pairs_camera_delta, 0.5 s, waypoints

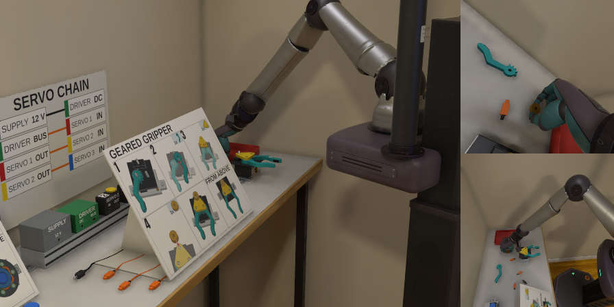R -41 32 2028, 1 95 30, -90 -12 41, 9, tips 15 30 124, 16 63 125, 6 45 62, -10 43 56, -22 42 51. Base. Camera 650, -1 -95 -30

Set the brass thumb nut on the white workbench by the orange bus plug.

position x=+2 y=-17 z=-7 rotation rx=-0.1 ry=+0.1 rz=-0.1 grip=+19 thumb thumb_x=+1 thumb_y=-17 thumb_z=+0 index index_x=+0 index_y=+17 index_z=+0 middle middle_x=+0 middle_y=-1 middle_z=+4 ring ring_x=+1 ring_y=-2 ring_z=+3 little little_x=+0 little_y=-2 little_z=+3 | base forward=+0 left=+1 turn_left=+0.0
